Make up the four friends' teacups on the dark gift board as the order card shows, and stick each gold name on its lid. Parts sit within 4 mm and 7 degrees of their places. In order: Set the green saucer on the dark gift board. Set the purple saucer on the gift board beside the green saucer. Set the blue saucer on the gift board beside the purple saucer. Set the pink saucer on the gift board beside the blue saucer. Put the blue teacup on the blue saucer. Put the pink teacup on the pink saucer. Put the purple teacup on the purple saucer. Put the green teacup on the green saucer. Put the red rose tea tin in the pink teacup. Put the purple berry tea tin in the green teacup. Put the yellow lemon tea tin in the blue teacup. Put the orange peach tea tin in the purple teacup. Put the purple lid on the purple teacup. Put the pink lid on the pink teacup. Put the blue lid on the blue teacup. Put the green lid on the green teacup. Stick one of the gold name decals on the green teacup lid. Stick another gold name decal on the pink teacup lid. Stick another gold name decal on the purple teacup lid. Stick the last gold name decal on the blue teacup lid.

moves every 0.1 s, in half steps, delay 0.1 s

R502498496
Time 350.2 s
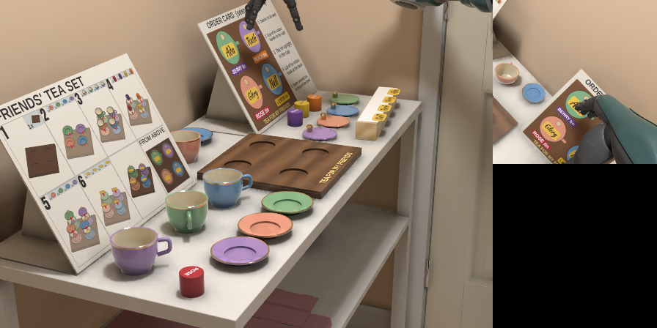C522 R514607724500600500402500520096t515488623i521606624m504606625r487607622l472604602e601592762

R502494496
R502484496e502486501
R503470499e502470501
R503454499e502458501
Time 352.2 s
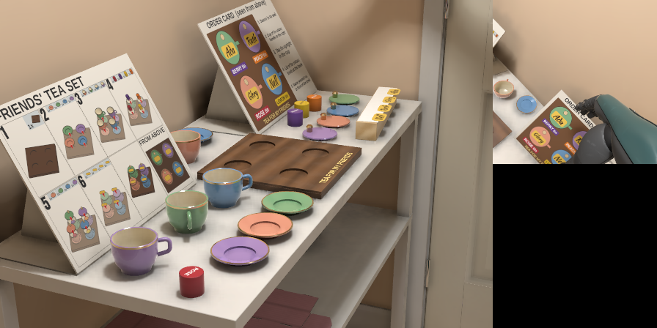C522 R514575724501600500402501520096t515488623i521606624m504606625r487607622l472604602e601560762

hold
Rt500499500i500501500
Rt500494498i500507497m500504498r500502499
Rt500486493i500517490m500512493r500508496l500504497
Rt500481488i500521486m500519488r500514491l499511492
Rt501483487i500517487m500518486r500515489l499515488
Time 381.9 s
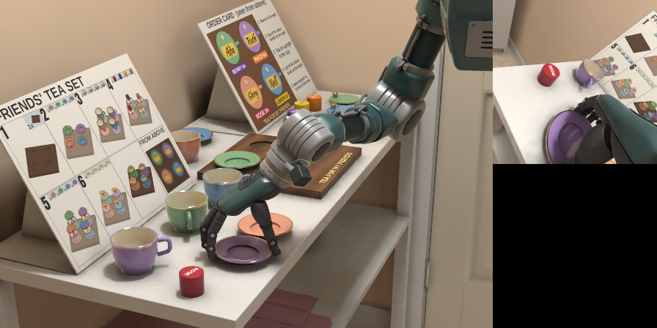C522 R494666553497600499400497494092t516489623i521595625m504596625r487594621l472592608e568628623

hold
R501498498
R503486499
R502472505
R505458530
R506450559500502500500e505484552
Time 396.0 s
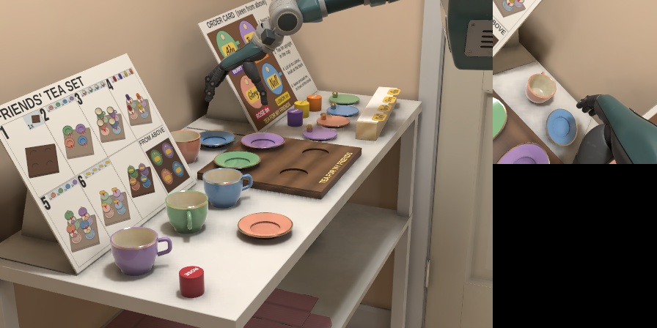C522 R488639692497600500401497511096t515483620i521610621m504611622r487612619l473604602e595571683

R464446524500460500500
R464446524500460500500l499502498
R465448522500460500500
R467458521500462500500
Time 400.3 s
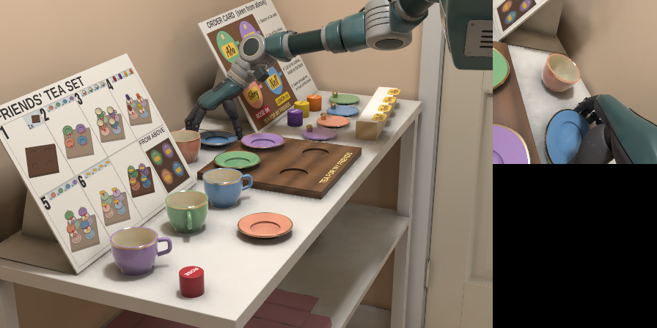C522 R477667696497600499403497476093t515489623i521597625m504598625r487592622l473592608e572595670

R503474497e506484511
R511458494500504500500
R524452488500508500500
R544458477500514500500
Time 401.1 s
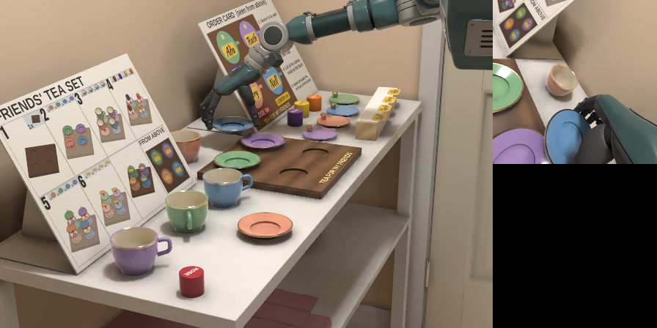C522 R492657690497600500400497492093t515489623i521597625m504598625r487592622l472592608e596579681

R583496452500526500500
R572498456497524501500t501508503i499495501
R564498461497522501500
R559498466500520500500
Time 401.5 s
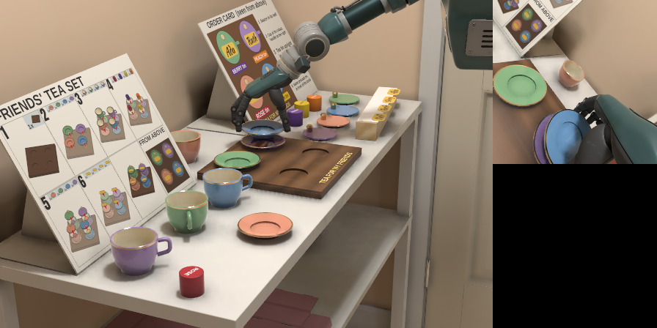C522 R508656681496600501400496509093t515489623i521597625m504598625r487592622l472592608e604564684

R557498467500518500500
R552500469500516500500
R547500470498514499500e466430508
R546498473498514499500
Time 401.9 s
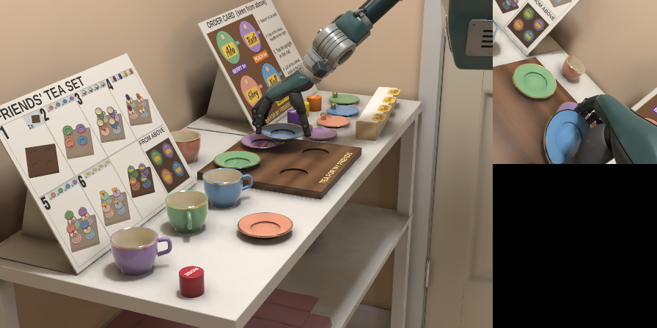C522 R518656675496600501402496520093t516489623i521597625m504598625r487591622l472592608e601551686

R547498476500514500500
R551500476499516502500t499508502
R555500471500516500500
R547500474500514500500
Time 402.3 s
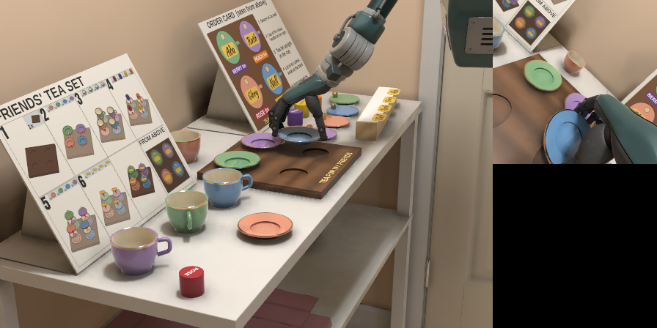C522 R528657670496600501405496530093t515489623i521597625m504598625r487591622l472592608e599543686

R532502481500510500500
R515502491500506500500
R506500496
hold
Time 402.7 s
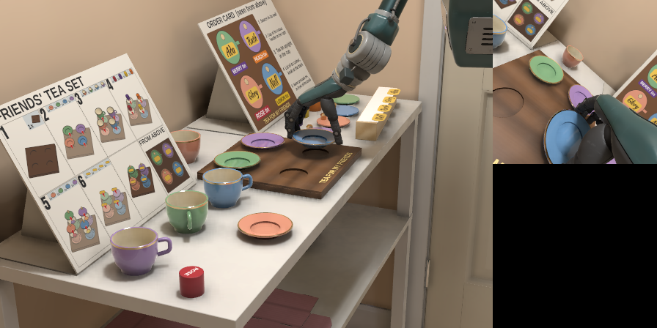C522 R533657668496600501407496536093t515489623i521597625m504598625r487591622l472592608e599543686

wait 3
R501500498
hold
hold
R502500496
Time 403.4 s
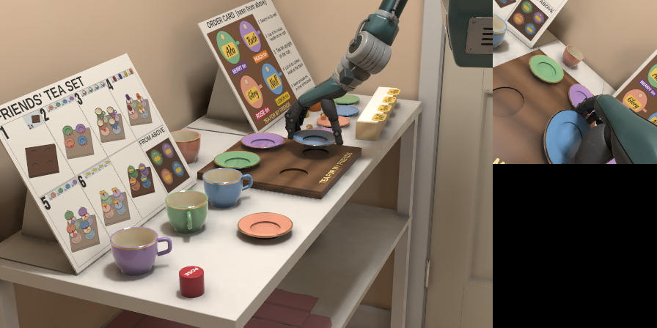C522 R533657668497600501407497536093t515489623i521597625m504598625r487591622l472592608e599543686

hold
hold
R500504500
R501512503
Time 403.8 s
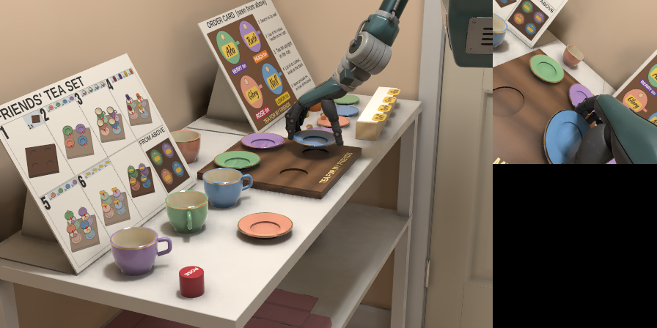C522 R533658668497600501407497536093t515489623i521597625m504598625r487591622l472592608e599544686

R503520503
R503522503
R503520499
R501514498
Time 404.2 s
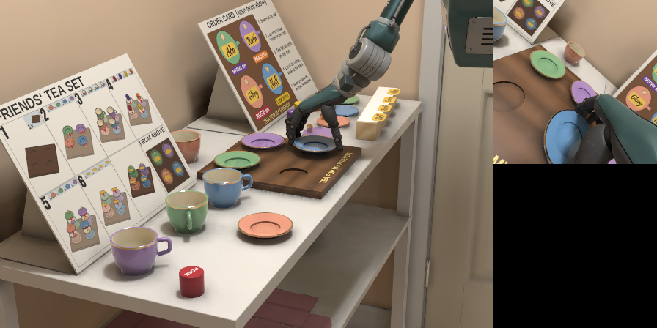C522 R534662668497600501407497536093t515489623i521597625m504598625r487591622l472592608e602549686

R501508498t498508502m501497500
Rt499506501i500497500m501498500
Rt500502501i500499500m500499500
R501496498t501500500i500501500m500501500r500501500
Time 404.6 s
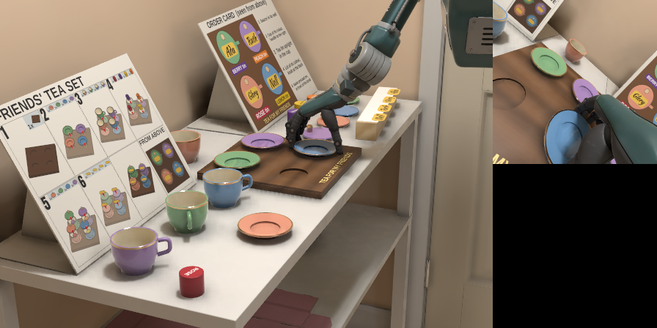C522 R534663668497600501407497536094t514488623i521597625m504598625r487591622l472592608e603551686

Rt501499499i500502500r500502500l500502500
R499494497t500498499i500502500m500502500r500503500l500503499
Rt500497498i500502500m500503500r500503500
Rt500495497i500506499m500507500r500507500l500505498
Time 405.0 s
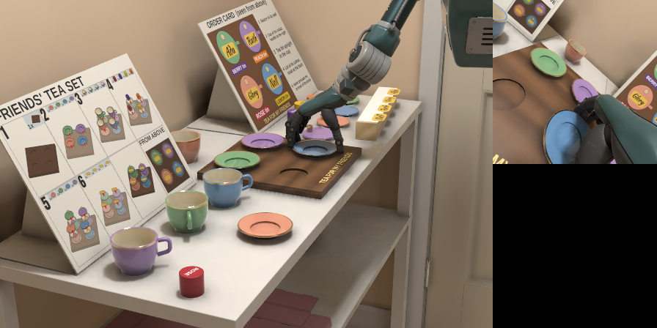C522 R534662668497600501407497536096t515486622i521600625m504602625r487595622l473595607e602550686

R502498496t500497498i500508498m500508499r500511500l500507497
Rt500499500r500513499l500508496
Rt500502501
Rt500502502l499506497
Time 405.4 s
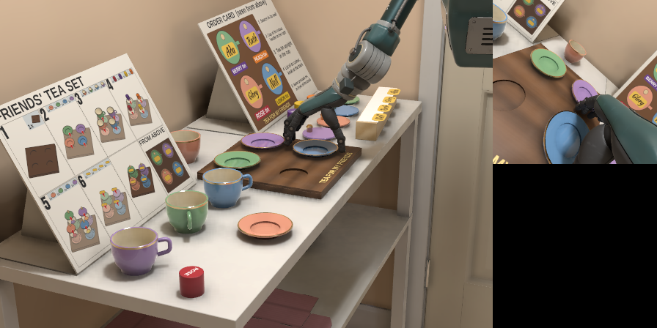C522 R534662668497600501407496536096t515484621i521607623m504608624r487608621l473603603e602550686

hold
R501492498t500498499i500503498m500503499r500503498l500504497
R500480496l500504497
R494470478500498500500
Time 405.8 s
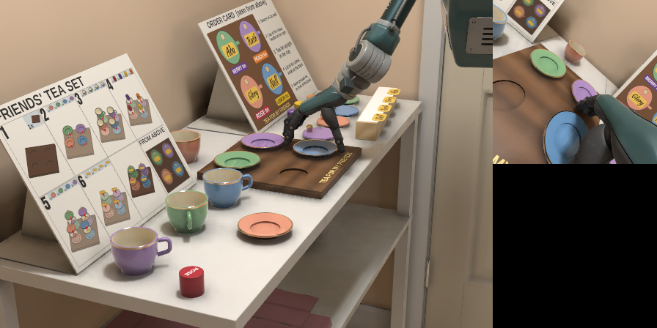C522 R534661668497600501407496536096t515484621i521609622m504611623r487611620l473605602e601548686

R486466451500494500500
R476470421500490500500
R470476401500488500500
R467484391500486500500e541602491
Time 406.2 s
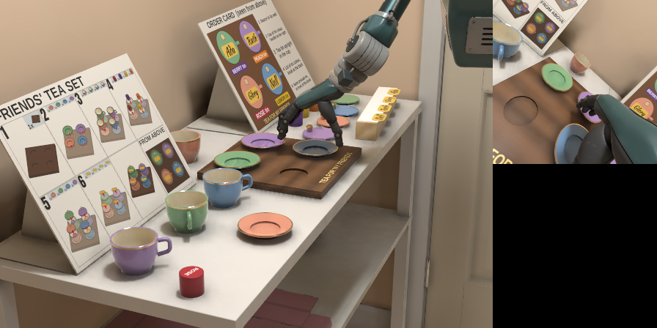C522 R529654652497600501405497530096t515483620i521610621m504611623r487612619l473605601e603552686

R466486389500486500500
R464488388500484500500
R464488388500484500500
R464488388500484500500
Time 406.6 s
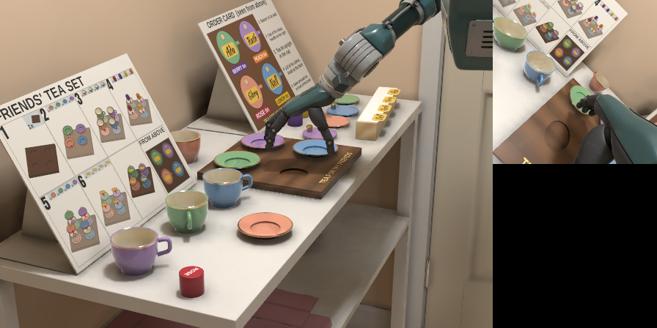C522 R522652633497600500402497521096t515483620i521610621m504611623r487612619l473605601e608579680

R464488388500486500500
R465488386500486500500
R466490389500486500500e445596438
R467496391500486500500e440584436
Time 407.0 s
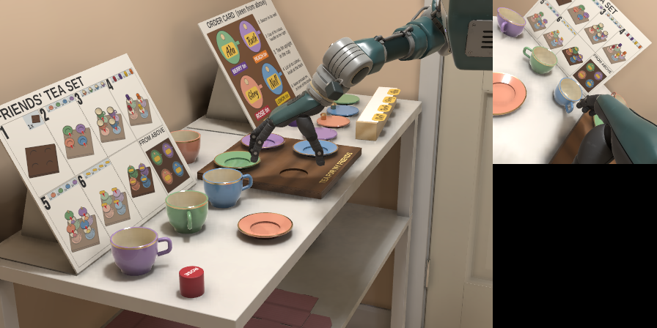C522 R515650610497600500401497511096t515483620i521610621m504611623r487612619l473605601e599603667

R466508393500486500500e440576432
R469518396500486500500
R472522406500488500500
R479520424500490500500
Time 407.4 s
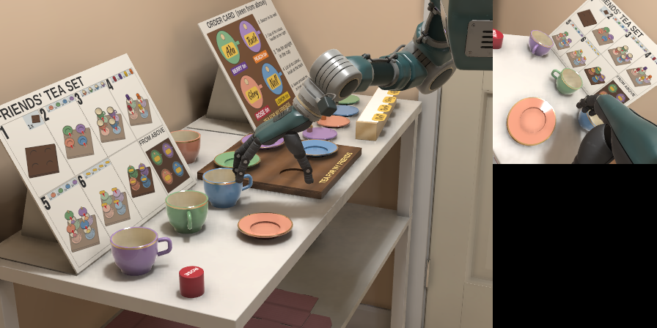C522 R508652590497600500400497501096t515483620i521610621m504611623r487612619l473605601e588617653

R485514448
R493508471499496502500
hold
hold
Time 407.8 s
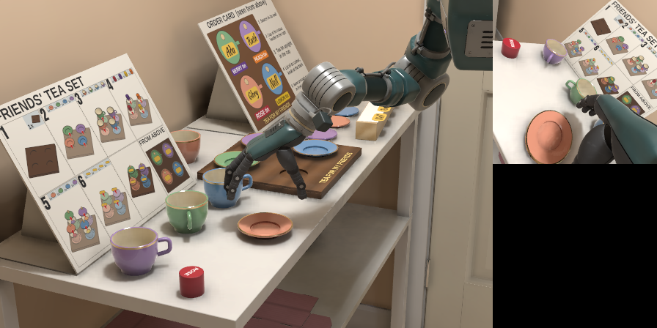C522 R506654583496600500400496498096t515483620i521610621m504611623r487612619l473605601e585621647

hold
hold
R501506492
R500514485
R499528476
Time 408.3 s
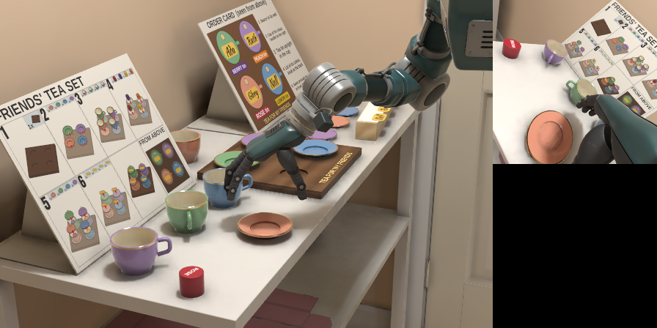C522 R506655582496600500400496498096t515483620i521610621m504611623r487612619l473605601e585621646

R499540471
R501544477
R502540486
R500530494
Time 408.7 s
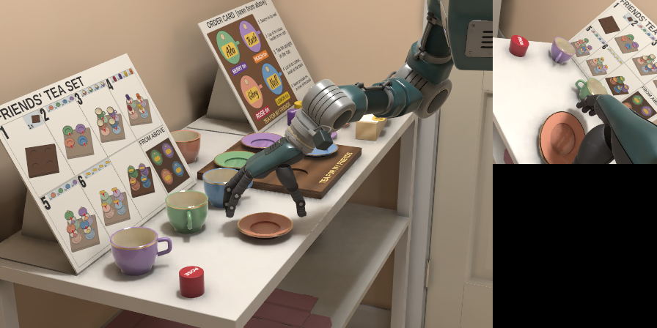C522 R505663578497600500400497498096t515483620i521610621m504611623r487612619l473605601e586624642

R502520496
R501510498
hold
hold
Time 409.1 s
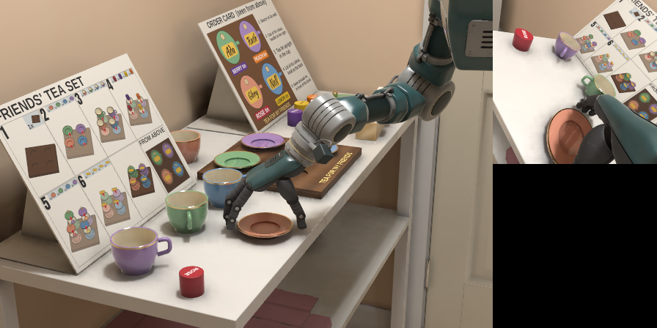C522 R505667577496600500400496498096t515483620i521610621m504611623r487612619l473605601e586624642

Rt500503502i500499501m500496502r501497502l499497502
Rt500508503i500494503m500491502r501491503l499493504
Rt500513504i500490504m500487502r500487502l500490505
Rt500512502i500489503m500489501r500488501l500495503
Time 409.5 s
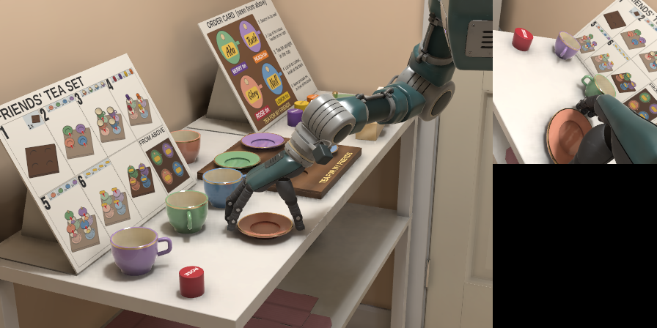C522 R505667577496600500400496498096t515490623i521605624m504602625r488603622l473597606e586624642

Rt500507501i500492501m500489500r500489500l500497502
Rt500495499i500498501m500499500r500496500l499501499
Rt500500501i500497501r499500500
Rt500504501r499500500
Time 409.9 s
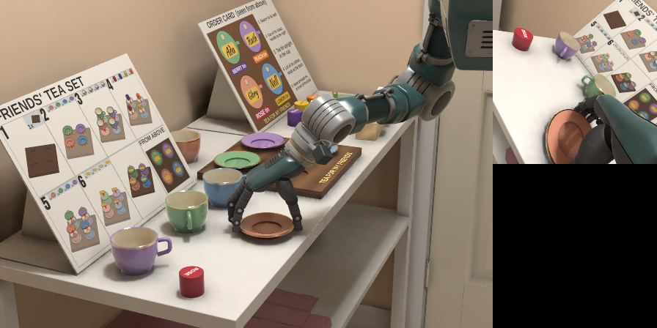C522 R505667577496600500400496498096t515488623i521599626m504599625r487596622l473592608e586624642

Rt500507502i500496501m500499500r500499500l500502499
Rt500507502i499494500m500495500
Rt500507502i499493500l499500500
Rt500508502
Rt500508502i500495501m500498500
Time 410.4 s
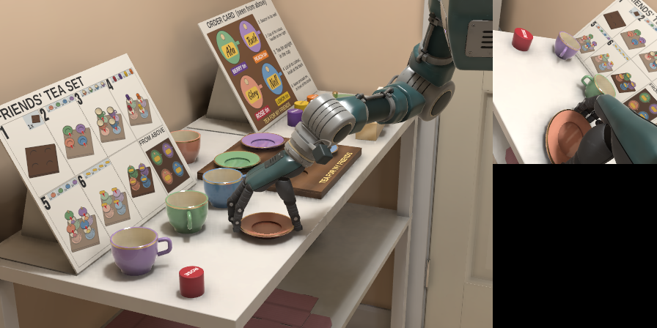C522 R505667577496600500400496498093t515489623i521598625m504597625r487595622l473590609e586624642

Rr500499500
R503494499
R504484502e494494510
R507470516500502500500
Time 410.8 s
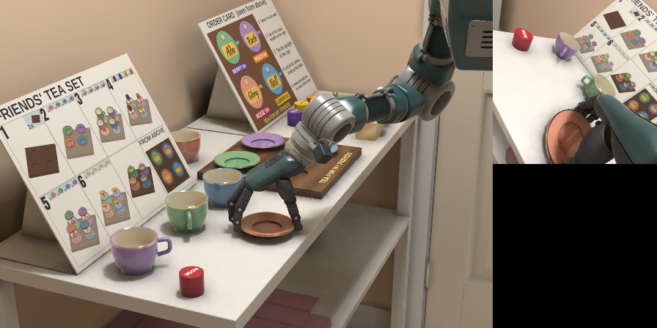C522 R505665578496600500400496498093t515490624i521598625m504597625r487595621l473590609e586624642

R510458539500506500500
R516454565500508500500
R523456585500510500500
R527462598500512500500
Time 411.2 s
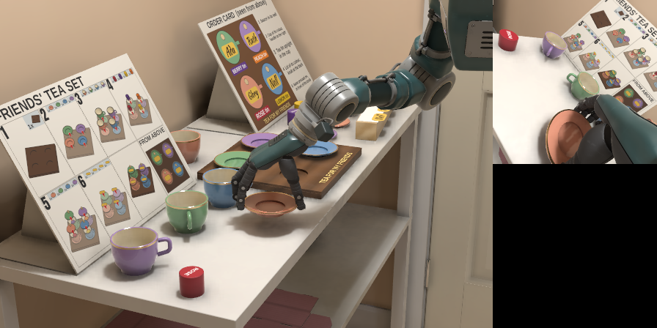C522 R508657590496600500400496503093t515490624i521598625m504597625r487595621l473590609e590618652

R528468600502514501500e543432579
R527474602502514501500
R526480604500514500500
R528492605500512500500
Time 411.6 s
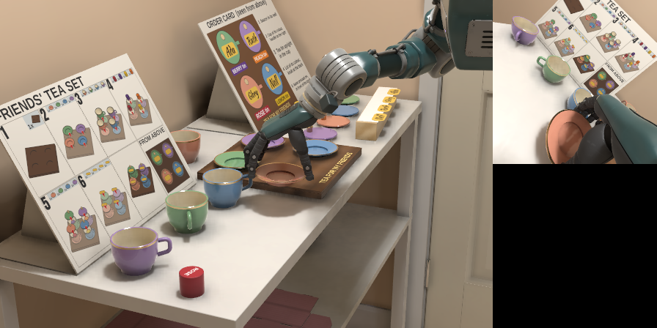C522 R514652611496600500401496512093t515490624i521598625m504597625r487595621l473590609e599603667

R528508605500512500500
R527520598503512499500
R523524585503512499500
R518520566502510501500
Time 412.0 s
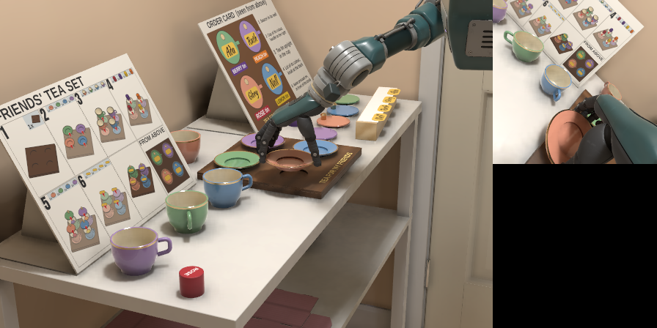C522 R519655631497600501402497521093t515490624i521598625m504597625r487595621l472590609e607587677

R512514544
R508506523500504500500
R503502508
hold
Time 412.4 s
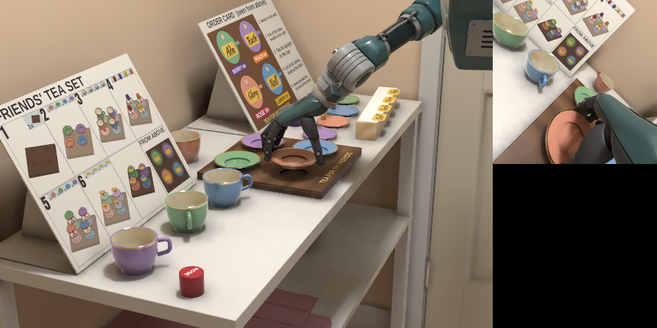C522 R520657637497600501403497524093t515490624i521598625m504597625r487595621l472590609e609581679

hold
hold
R501510498
R501520498
R501526498
